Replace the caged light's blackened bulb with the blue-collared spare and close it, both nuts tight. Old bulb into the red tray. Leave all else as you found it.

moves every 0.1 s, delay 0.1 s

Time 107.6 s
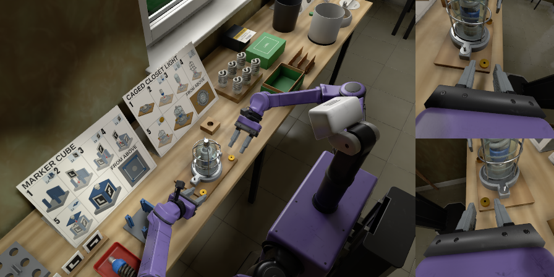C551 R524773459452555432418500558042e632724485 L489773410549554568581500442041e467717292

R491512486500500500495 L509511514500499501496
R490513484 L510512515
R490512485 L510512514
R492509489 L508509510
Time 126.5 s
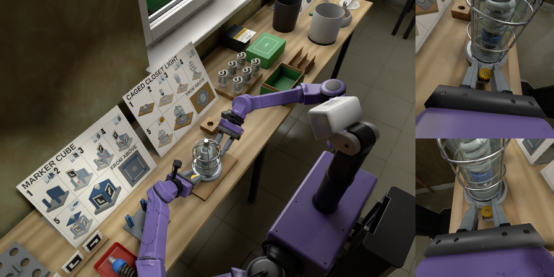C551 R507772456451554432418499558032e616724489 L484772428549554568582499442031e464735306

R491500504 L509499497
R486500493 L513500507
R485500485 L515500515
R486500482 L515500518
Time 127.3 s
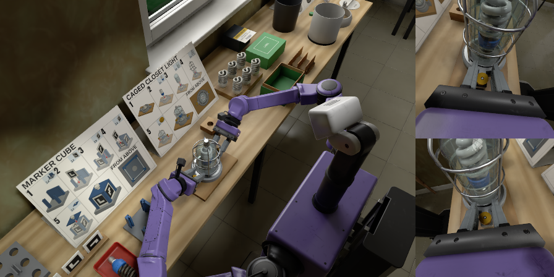C551 R503772452452555431418500557031e612724489 L488772432548555569582500443031e464736310

R515500515 L486500485
R514500518 L486500481
R508501516 L491499483
R498500512 L500499487
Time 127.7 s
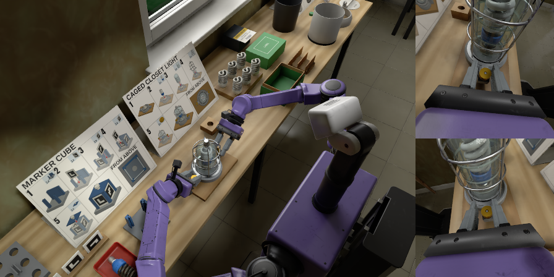C551 R507772456451554432418499558032e616724489 L484772428549554568582499442031e464735306

R491500503 L509499497
R486500493 L514500507
R485500485 L514500515
R485500483 L516500518
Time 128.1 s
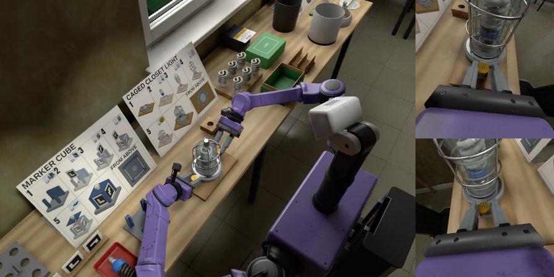C551 R505772457452554431418500557032e612724489 L486771427547555569582500443031e464735306

R489500487 L513500514
hold
hold
hold
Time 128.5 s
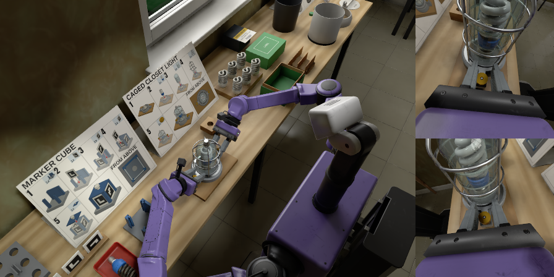C551 R502772453452554431418501557032e610724489 L489771431547555569582500443031e464735309

hold
hold
R504500498 L498501503
R508500496 L494501505
R513500500 L489500500
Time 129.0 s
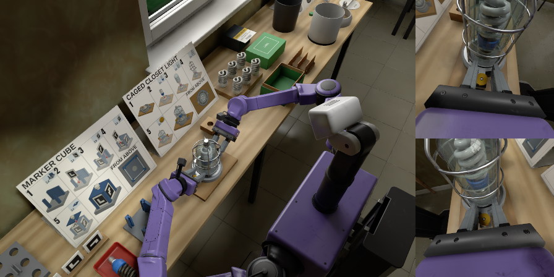C551 R502772452452554431418500557031e611724489 L489771431548554569582500443031e464735310

R515500507 L487500493500499500500
R515500515 L491500489500494500500
R514500517 L494500489500486501500e503497477
R507500516 L495500492500477501500
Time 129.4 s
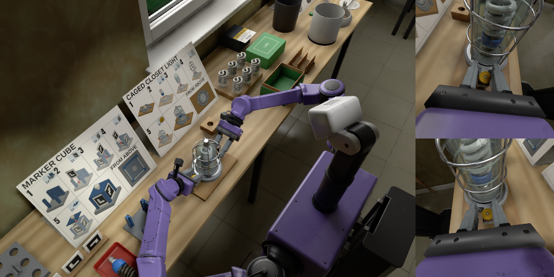C551 R506772455451554432418499558032e615724489 L486772430547554570583499445031e464735307

R499500512 L497499496500471501500
R491500503 L499498499500471500500
R486500493 L500498500501474500500
R485500485 L500498500501483499500
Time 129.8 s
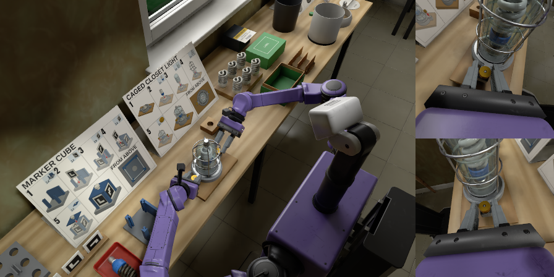C551 R505772457452554431418500557032e613724489 L485772429521555581597501474031e464731302

R487500482 L500498500501490499500
R493500483
R501500487
R509500497
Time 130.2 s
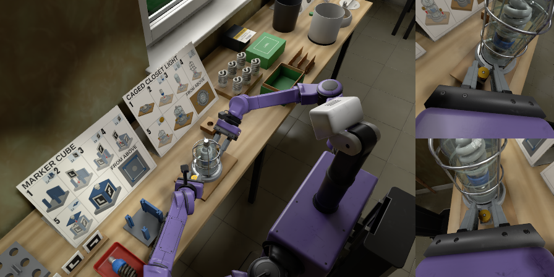C551 R503772453452555431418500557031e611724489 L485771429515554583598500482031e464731301

R514499507
R515499516
R515500518
R508500517
